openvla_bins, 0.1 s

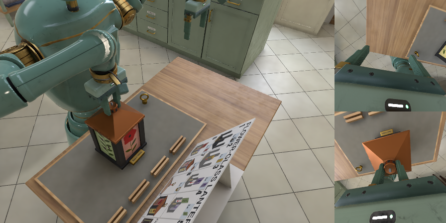R -167 -13 700, -2 67 74, -59 59 -55, 31. L 110 -323 912, -2 67 74, -57 60 -56, 110. Base. Camera 743, 2 -67 -74

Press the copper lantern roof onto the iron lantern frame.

128 128 128 128 128 128 0 128 128 128 128 128 128 255 128 128 128
